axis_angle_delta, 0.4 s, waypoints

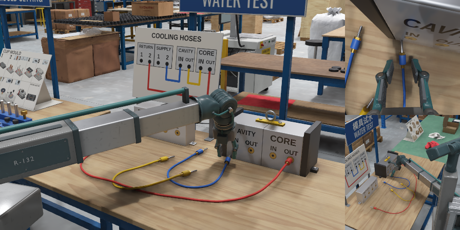R 579 670 47, 1 41 -91, 100 -3 0, 38. Base. Camera 812 -577 610, -31 90 -32, 95 32 -1

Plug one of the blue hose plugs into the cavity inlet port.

position: 0.0 1.0 -2.7; rotation: 0.47 0.06 0.88 1.0
